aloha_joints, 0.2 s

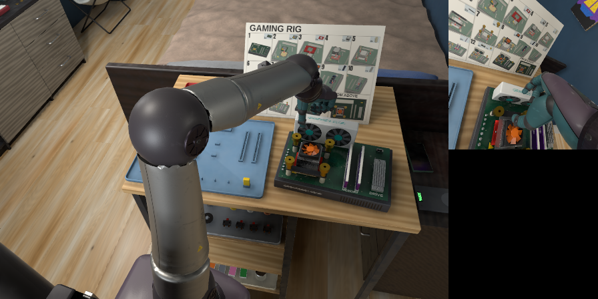R joints 5 14 -14 96 4 34 0, 566 -140 174, -1 0 -100, 94 -33 -1, 32, tips 15 15 125, 15 81 126, 6 44 74, -10 40 66, -21 39 59. Torso joints 561. Base. Camera -109 -193 774, 62 28 -73, 33 -94 -8
[0.089, 0.237, -0.239, 1.671, 0.063, 0.601, -0.002, 0.33, 0.015, 0.015, 0.125, 0.015, 0.081, 0.126, 0.006, 0.044, 0.074, -0.010, 0.040, 0.066, -0.021, 0.039, 0.059, 0.561, 0.000, 0.000, 0.000]

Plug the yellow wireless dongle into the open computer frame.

[-0.229, 0.132, -0.390, 1.810, -0.393, 0.674, 0.749, 0.21, 0.015, 0.024, 0.125, 0.015, 0.070, 0.126, 0.006, 0.044, 0.074, -0.010, 0.040, 0.065, -0.021, 0.039, 0.059, 0.561, 0.000, 0.000, 0.000]
